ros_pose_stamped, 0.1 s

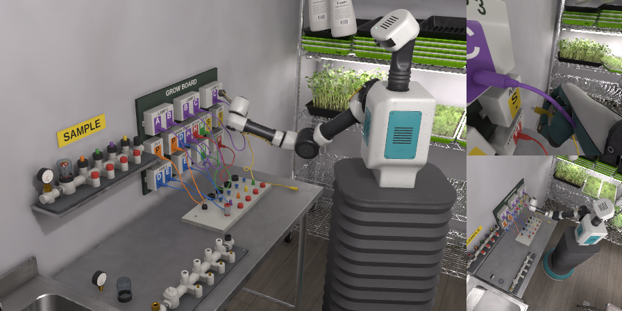R 535 -548 219, 41 -37 -83, -52 -85 12, 0, tips 16 35 106, 19 55 108, 6 45 62, -10 43 55, -22 42 51. Base. Camera 400 1496 975, 6 -91 -40, -100 -7 0
pose: {position: {x: 0.5346, y: -0.5484, z: 0.2187}, orientation: {x: 0.925, y: -0.243, z: 0.258, w: 0.134}}
gripper: {position: 0.0000}
thumb: {thumb_x: 0.0160, thumb_y: 0.0351, thumb_z: 0.1060}
index: {index_x: 0.0189, index_y: 0.0555, index_z: 0.1081}
middle: {middle_x: 0.0064, middle_y: 0.0448, middle_z: 0.0623}
ring: {ring_x: -0.0100, ring_y: 0.0434, ring_z: 0.0553}
little: {little_x: -0.0218, little_y: 0.0416, little_z: 0.0507}
base: {forward: 0.0000, left: 0.0000, turn_left: 0.000}

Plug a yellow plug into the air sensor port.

pose: {position: {x: 0.5426, y: -0.5492, z: 0.2157}, orientation: {x: 0.924, y: -0.243, z: 0.258, w: 0.142}}
thumb: {thumb_x: 0.0170, thumb_y: 0.0481, thumb_z: 0.0990}
index: {index_x: 0.0219, index_y: 0.0405, index_z: 0.0971}
middle: {middle_x: 0.0064, middle_y: 0.0458, middle_z: 0.0613}
ring: {ring_x: -0.0100, ring_y: 0.0444, ring_z: 0.0543}
little: {little_x: -0.0217, little_y: 0.0420, little_z: 0.0505}
base: {forward: 0.0000, left: 0.0002, turn_left: 0.000}
